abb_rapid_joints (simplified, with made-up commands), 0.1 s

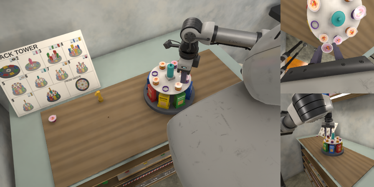R joints 84 106 -73 130 -67 93 4, 569 -87 198, 0 0 -100, 71 -71 0, 34. Torso joints 605. Base. Camera 82 297 862, 58 -22 -78, -42 -91 -6
MoveAbsJ [83.7,105.7,-72.8,130.2,-67.0,92.7,4.5], v10, fine, tool0;
g_MoveTo 34.4;
Set_torso [604.7];
Set_base [0.0,0.0,0.0];

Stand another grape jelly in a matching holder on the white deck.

MoveAbsJ [75.6,107.8,-74.9,129.1,-66.7,90.2,11.0], v400, fine, tool0;
g_MoveTo 30.7;
